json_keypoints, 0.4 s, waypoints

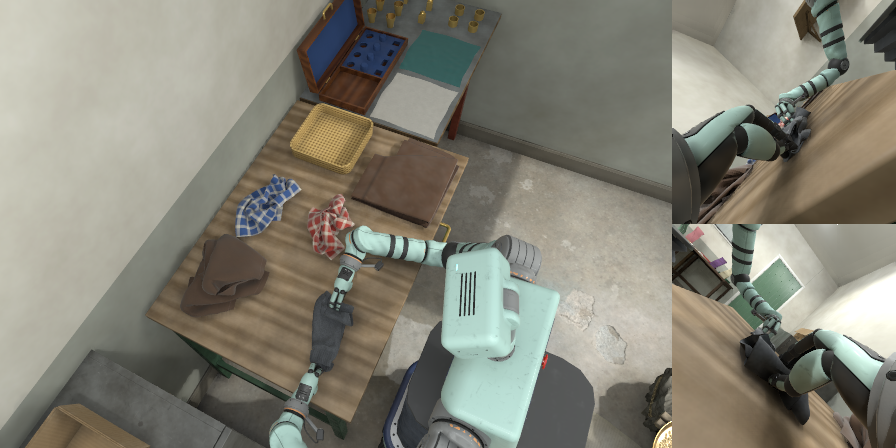R 465 -44 820, 1 63 -77, 0 77 63, 5, tips 13 28 104, 18 46 106, 3 47 106. L 430 141 811, 9 -66 -74, -10 74 -67, 0, tips 11 -47 100, 18 -39 104, 2 -39 104. Base. Camera 185 371 2148, 26 -43 -86, -89 -45 -5
{"right": {"points": [463.8, -120.4, 913.0, 464.8, -54.0, 812.2, 464.8, -34.4, 828.3], "thumb": [12.9, 28.2, 103.9], "index": [18.0, 45.6, 105.5], "middle": [3.2, 46.7, 105.6]}, "left": {"points": [419.2, 220.5, 900.3, 428.8, 148.3, 804.4, 430.7, 133.6, 817.8], "thumb": [10.8, -46.8, 100.2], "index": [17.5, -38.7, 104.0], "middle": [2.1, -39.3, 103.6]}, "base": [0.0, 0.0, 0.000]}

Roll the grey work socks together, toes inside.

{"right": {"points": [466.2, -112.8, 920.7, 466.6, -50.9, 817.4, 466.6, -34.6, 829.1], "thumb": [17.1, 59.4, 88.1], "index": [15.7, 23.3, 93.6], "middle": [4.6, 33.7, 98.7]}, "left": {"points": [420.7, 220.8, 897.6, 430.2, 148.7, 801.6, 432.1, 133.9, 815.0], "thumb": [16.6, -67.1, 86.7], "index": [15.5, -21.2, 93.9], "middle": [4.5, -31.6, 98.6]}, "base": [0.1, 0.1, 0.001]}
